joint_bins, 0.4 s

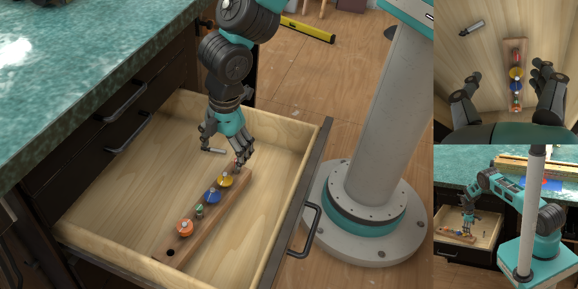R joints -11 79 66 1 34 -116, 601 106 656, 1 -1 -100, -59 81 -1, 81, tips 0 -48 122, 19 47 123, 0 47 123, -19 47 123. Camera 799 628 1223, -23 -67 -70, -94 34 -1

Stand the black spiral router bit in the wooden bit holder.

116 162 59 128 164 137 196 128 128 128 128 128 128 128 128 128 128 128 128
